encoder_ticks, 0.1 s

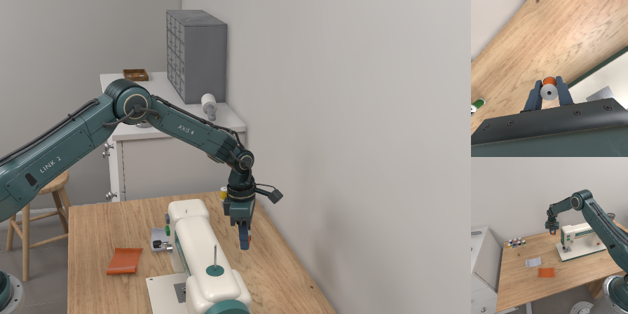R joints 27 56 73 6 46 39, 525 -291 111, 4 -10 -99, -94 -34 -1, 27. Camera -417 -744 784, 81 42 -40, 47 -88 3
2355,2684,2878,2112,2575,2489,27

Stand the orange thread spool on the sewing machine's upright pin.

2373,2597,2930,2122,2609,2456,21
